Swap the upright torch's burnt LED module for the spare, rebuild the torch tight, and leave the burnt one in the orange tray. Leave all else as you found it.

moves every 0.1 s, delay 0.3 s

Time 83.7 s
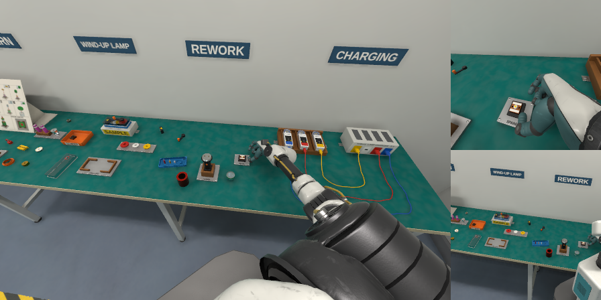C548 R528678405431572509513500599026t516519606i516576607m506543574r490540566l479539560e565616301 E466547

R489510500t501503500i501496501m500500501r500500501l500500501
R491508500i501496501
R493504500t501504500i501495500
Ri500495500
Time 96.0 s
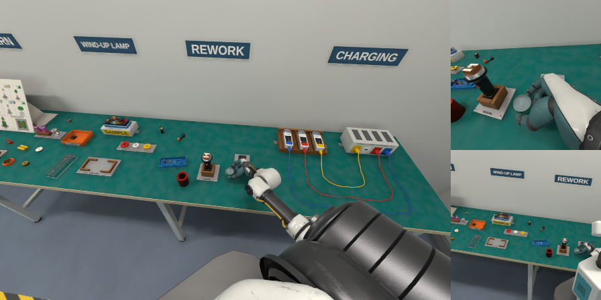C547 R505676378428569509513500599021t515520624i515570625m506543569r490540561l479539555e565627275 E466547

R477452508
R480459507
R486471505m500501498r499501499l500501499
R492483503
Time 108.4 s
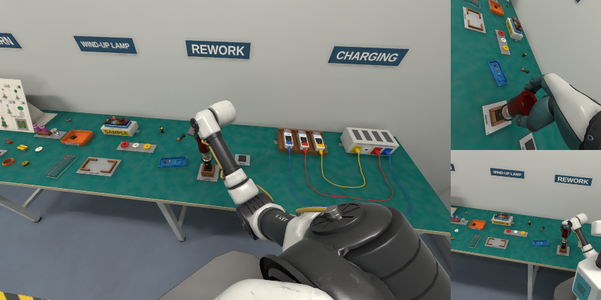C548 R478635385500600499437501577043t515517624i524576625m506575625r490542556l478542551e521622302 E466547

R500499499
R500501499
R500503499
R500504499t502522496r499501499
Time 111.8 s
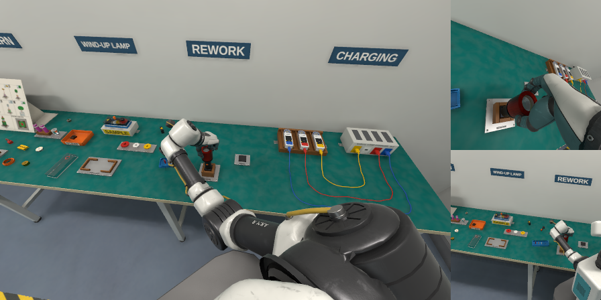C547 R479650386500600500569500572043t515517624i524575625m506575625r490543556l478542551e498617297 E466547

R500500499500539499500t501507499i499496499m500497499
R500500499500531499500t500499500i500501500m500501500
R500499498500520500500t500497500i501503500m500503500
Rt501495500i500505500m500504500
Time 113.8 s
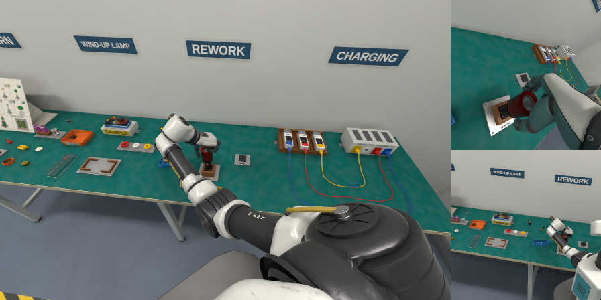C547 R480650385499600499578501562060t515509624i524584625m506584625r490540566l478539560e496615299 E466547

R500498499500444500500
R499498499500444500500
R499498499500444500500
R499498499500444501500
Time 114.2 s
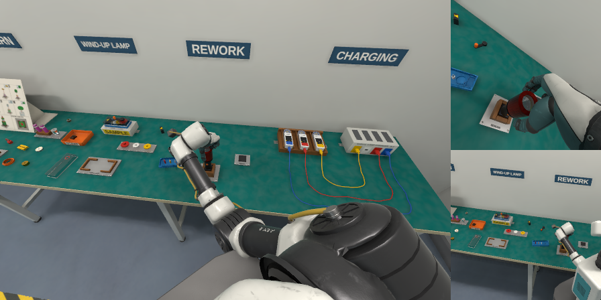C547 R480650386500600499524500597060t515509624i524584625m506584625r490540566l478539560e507624291 E466547

R499499498499444501500
R499498498499444501500
R499498498499444500500
R499497499499444500500
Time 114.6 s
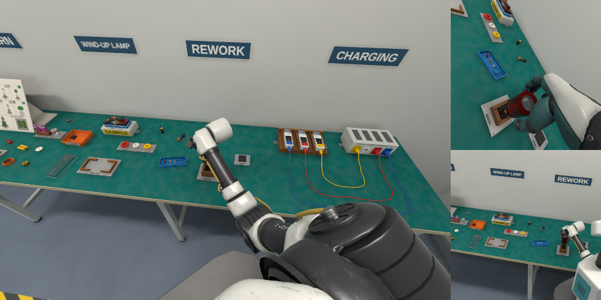C547 R479650386501600500443500582060t515509624i524584625m506584625r490540566l478539560e522625296 E466547

R500498499499443500500
R500498498499447501500t500505500i500495500m500495500
R500497498499455501500
R499497497499467500500t500505500i500495500m500495500
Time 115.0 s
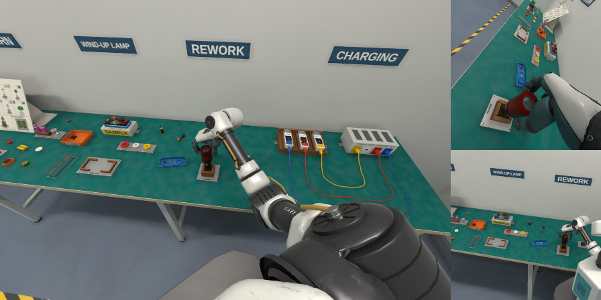C548 R479650385501600501403501522060t515509624i524584625m506584625r490540566l478539560e529618310 E466547

R500497498500479500500t500504500i500495500m500495500
R500498498500490500500t500504500i500495500m500495500
R501498498500498500500t500499500i500495500m500495500
R500498498500503500500t499500500i499500500m500500501
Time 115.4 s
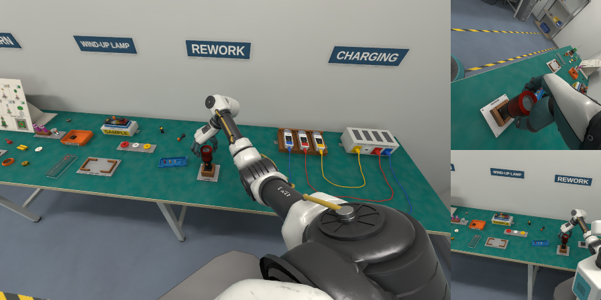C548 R479650385500600500406500466052t515513624i524580625m506580625r490540566l478539560e521605321 E466547

R500498499500509500500t501513498i499495499m500495499r500500499l500500499
R500498499500517500500t502528495i499489498m500490497r500500497l501500497
R500498499500528500500t504537490i498483496m499483494
R500498499501539499500t503535490i498483496r500500497l501501497
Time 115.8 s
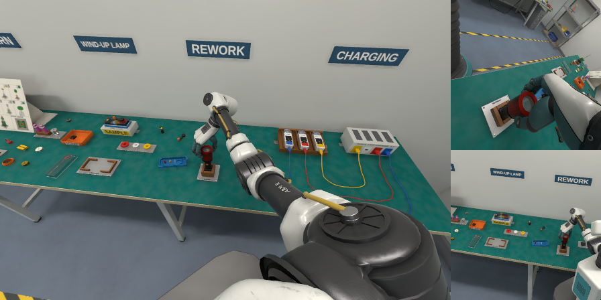C548 R479650385500600500411500455047t515513624i524575625m506576626r490540566l478539560e520603323 E466547

R500498499501549499500t503536489i498480495m499480493r500500497l501501497
R499498499501555500500m500481494
R499499499500558501500r500500497l500500498
R499499499500559501500
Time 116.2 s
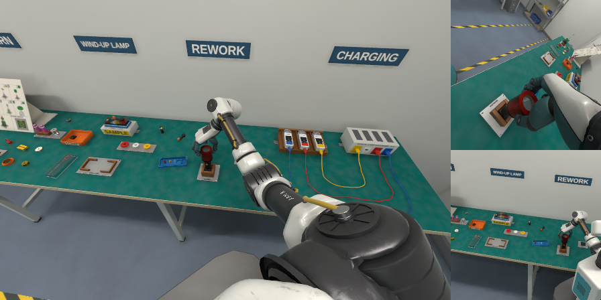C548 R479650385500600500401500487043t515517624i524575625m505576625r490540563l479539556e526611316 E466547

R500498499500558500500t504536489i497481496r500501497l500500498
R500499499500558499500
R500499500500558499500
R500499499500558499500t505536489r500501499l500501499
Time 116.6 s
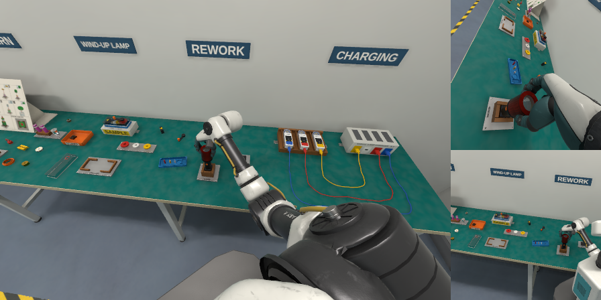C547 R479650385500600500419500558042t514517624i525574625m506575625r490540559l479540554e528623302 E466547

R500499499500559499500
R500499499500559499500
R500499499500558499500r499501499l500501499
R500499499500558499500
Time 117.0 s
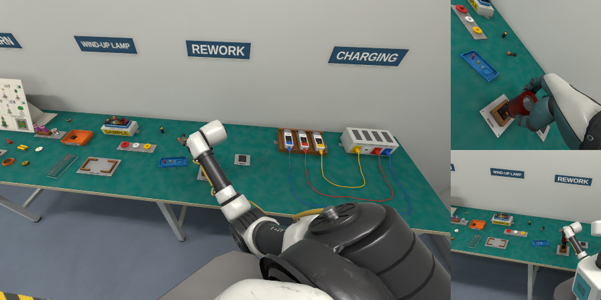C547 R479650386499600499482500598042t514517624i524574626m506575625r490541557l479540552e514626292 E466547

R501499499500559499500
R501499498500558499500
R501498498500557499500
R501498498500551499500t502523495i499489498m500489497
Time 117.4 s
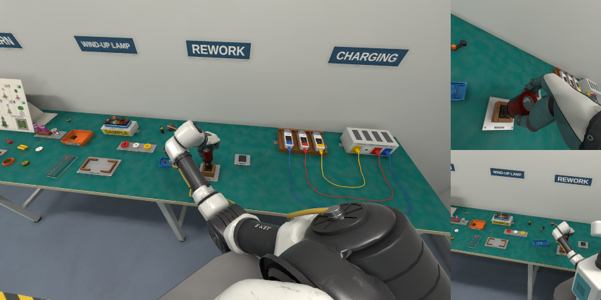C547 R480650386499600500548501588042t515517625i524574626m506575625r490542556l478541551e500619295 E466547

R501498498500541500500t500504500i500498500m500498500
R501498498500528500500t500498500i500502500m500502500
R501498497500515500500t501497500i500504500m500504500
Rt501493500i500508500m500508500r500499501l500499501
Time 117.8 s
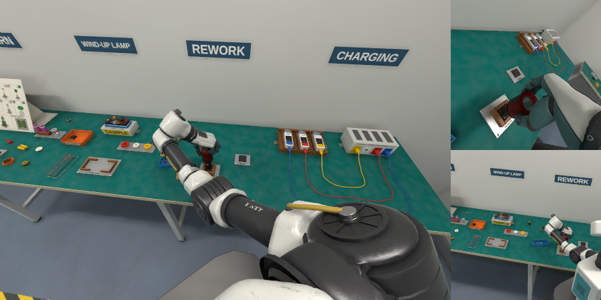C547 R480650385500600500595500530043t515517625i524574626m506575625r490542556l478542551e491605308 E466547

R500498498t501492500i500509500m500508500r501497503
Ri499506500m500505500r500499506l501498505
Rt500499500r500499505l501499504
R500498499500499500500t500502500m501500500l501498504
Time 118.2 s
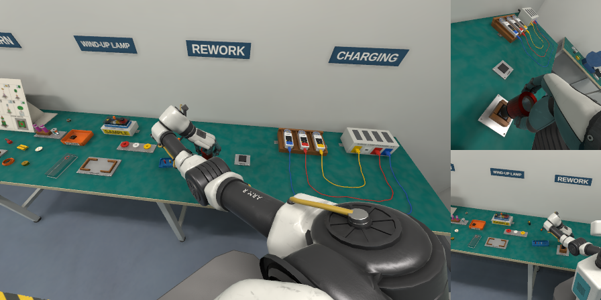C548 R480650385500600500600500496053t515511625i524579626m506580626r490542556l478541551e489597313 E466547

R500498499500492500500r500500502l500500504
R500499499500482500500t500502500r500500502
R499499499500467500500r500500502l500500502
R499499499500455500500r500500502
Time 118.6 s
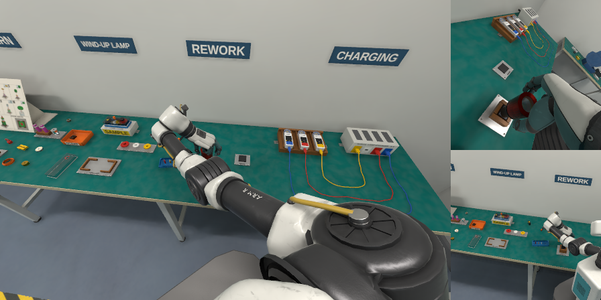C548 R480650385500600500600500497062t515507625i523585626m506585626r490540562l479539556e489596314 E466547

R499498499500446500500r500500502l501500501
R500498499501443500500
R499498499501441500500
R499498499500441500500
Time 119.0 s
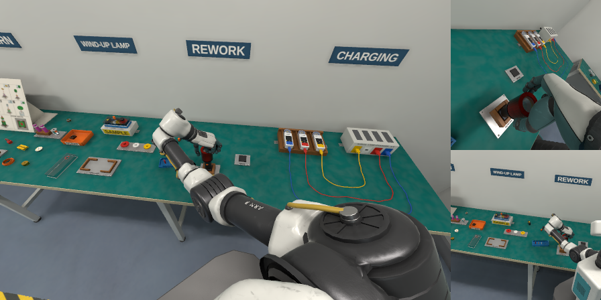C548 R480650385500600499594500535061t515509625i523585626m507585626r490540565l478539559e493608305 E466547

R499498499500440500500
R499498499500440500500
R499498499501440500500
R498498499501440500500
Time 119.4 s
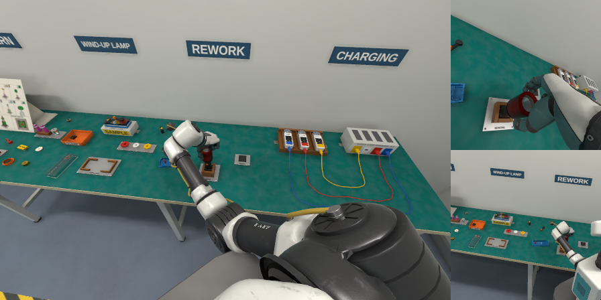C547 R480650386500600499543501590061t515509625i523585626m507585626r490540566l479539560e502621293 E466547

R498498498500440500500
R499498498499440500500
R499498498499440501500
R500498498499440501500
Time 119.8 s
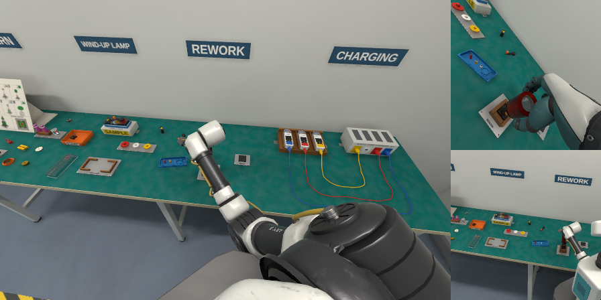C547 R479650386501600500466500594061t515509625i523585626m507585626r490540566l479539560e517626293 E466547

R500498498499440500500
R500497499499440500500m500498500
R499497498499446500500t500504500i500496500m500495500
R499496498499454501500m500495500
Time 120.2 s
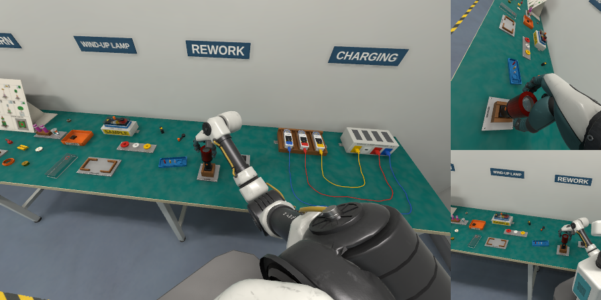C548 R479650385501600501409500541061t515509625i523585626m507585626r490540566l479539560e529621306 E466547

R499497497499468501500t500504500i500496500m500495500
R500497498499481500500t500504500i500495500m500494500
R501498498500492500500i500495500m500494500
Rt499499500i500495500m500494500
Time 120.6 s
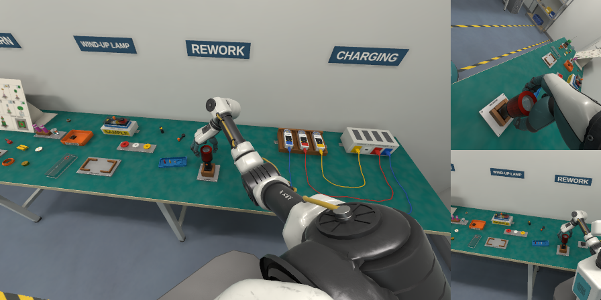C548 R479650385501600501403501477056t515511625i523583626m507581626r490540566l479539560e523608320 E466547

R500498498500504500500i500494500m500499500
R500498498500510499500i500494499m500500499
R500499499500520499500i500499499m500498499
R500499499500530500500t501516498i499494499m499491498r500500499l500500499
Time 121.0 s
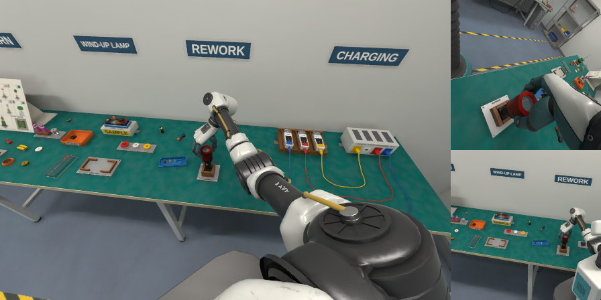C548 R479650385500600500411500454047t516513625i523576626m507575626r490540566l479539560e519603323 E466547

R500499499501541500500t503530494i499488498m499485496r500500497l500500497
R500498499501550500500t504538490i498483496m499482494
R500498499500556500500t504535490r500500497l501500497
R500498499500558500500t504536490i498480495m500479493r500500497
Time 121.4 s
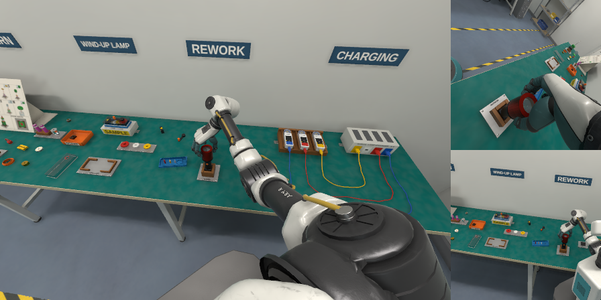C548 R479650385500600500403500476045t514513625i523573625m506574625r490540566l479539560e524609319 E466547

R500498499500558500500l501501498
R499498499501558500500r500500497l500500498
R500499499500558500500
R500499499500558499500t503537489i497482495r500501497l500500498
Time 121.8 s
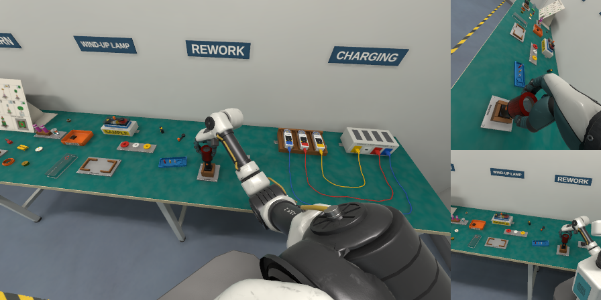C548 R479650385500600500411500545042t516515624i524572625m506574625r490540562l479539556e529621305 E466547

R500499499500559499500
R500498499500559499500
R500498499500558499500r500501499l500501499
R500499499500558499500
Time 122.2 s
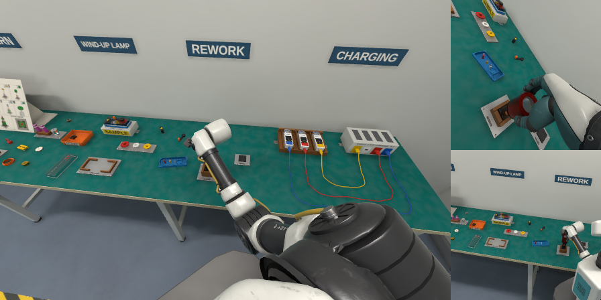C547 R479650386499600500467500594042t515515625i524572625m506573625r490540559l479539554e517626293 E466547

R499498498500558499500
R500498498500558499500r499501499l500501499
R500498498500558500500
R500498498500557500500
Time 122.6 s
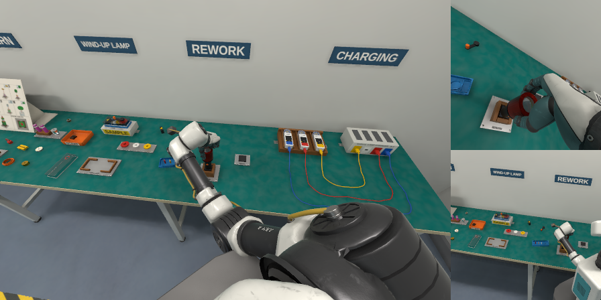C547 R480650386499600500543500590042t515515624i524572625m506573626r490541557l478541552e503621293 E466547

R500498498500550500500t501519497i499490498m500490497
R500498497500540500500t500499500i500499500m500499500r501500500
R501498497500526500500t500498500i500502500m500502500l500499500
R500498497t500497500i500504500m500504500
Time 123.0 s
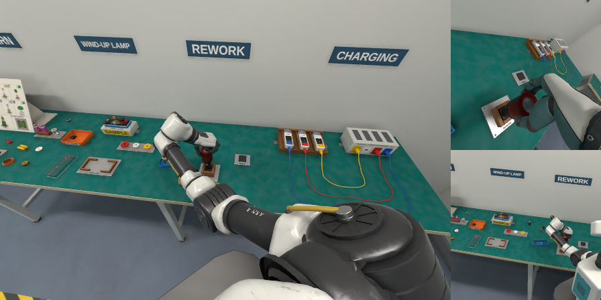C547 R480650386500600500593500536042t515515624i524572625m506573626r490542556l478542551e493608305 E466547

R500498498500503500500t501493500i499512500m500510500r500499502l501499502
Rt500494499i499513499m500511499r500497503l501498503
Rt500498500i499508500m500506500r499499506l501499505
R500498499500500500500t500502500i500501500
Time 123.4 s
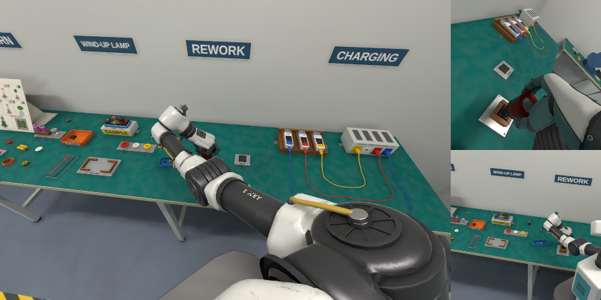C548 R480650385500600500600500497048t515512625i524574626m506576626r491542556l478541551e489596313 E466547

Rm500499500r500500503l500500502
R500498499500493500500r500500502l500500502
R499499498500483500500r500500502
R499499498500468500500r500500502l500500502
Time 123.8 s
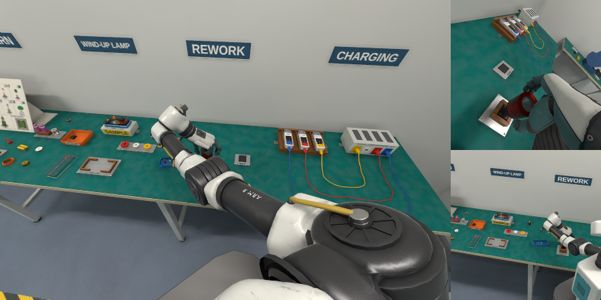C548 R480650385500600500600500497063t515507624i523586626m506585626r490540562l479539556e489596314 E466547

R499498499500456500500r500500502
R500498499500448500500
R500498499500443500500l501500501
R500499499500441500500
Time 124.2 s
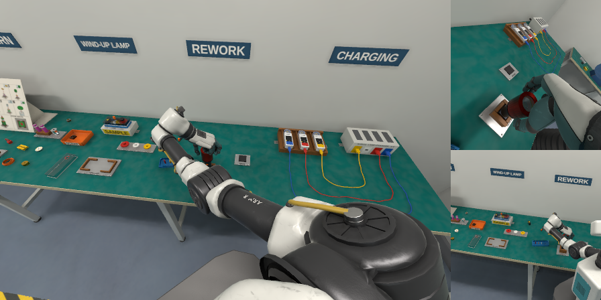C548 R480650385500600500598500518060t515509624i524585626m506584625r490540564l478539558e491603309 E466547

R500498499501440500500
R499498499501441500500
R499498499501441500500
R499498499500440500500
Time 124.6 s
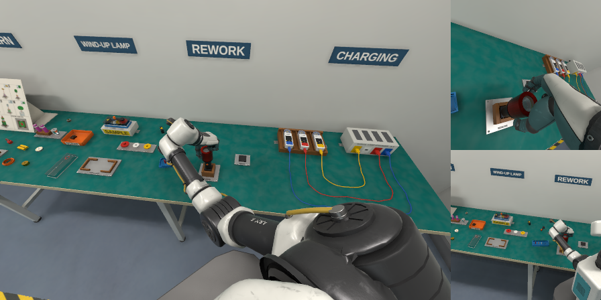C547 R480650386500600499561501579060t515509624i524585626m506584625r490540566l479539560e499618296 E466547

R499498499500440500500
R498498499500440500500
R499498498500441500500
R499498498499441500500
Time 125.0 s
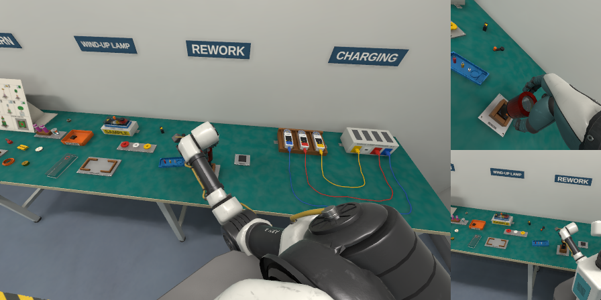C547 R479650386500600500487500599060t515509624i524585626m506584625r490540566l479539560e513626292 E466547

R499498498499440500500
R499498498498439501500
R500497498498440501500
R500497498499444501500t500505500i500495500m500495500
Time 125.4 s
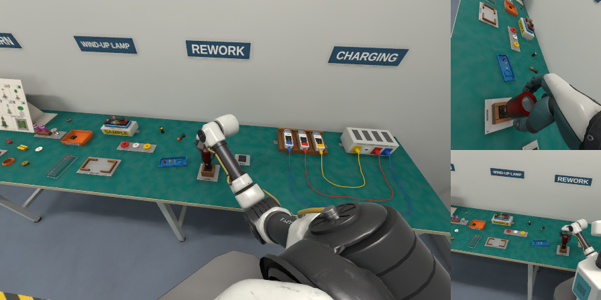C547 R479650385501600501420501560060t515509624i524585626m506584625r490540566l479539560e527623301 E466547

R500496498499453501500
R499497497499466500500t500505500i500495500m500495500
R500497498500479500500t500504500i500495500m500495500
R500498498500490500500t500499500i500495500m500495500
